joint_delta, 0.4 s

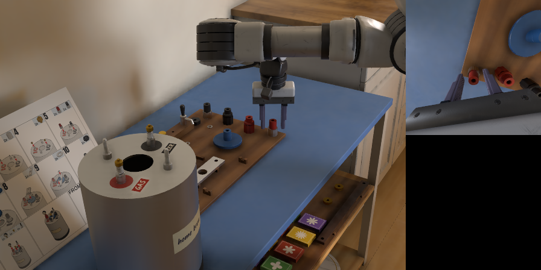R joints -19 91 113 115 99 69 -26, 577 -246 44, -1 1 -100, 95 31 -1, 44. Torso joints 632. Base. Camera 215 1001 776, 36 -78 -51, -92 -39 -5

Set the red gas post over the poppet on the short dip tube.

R505486516489518488499500 B500500500
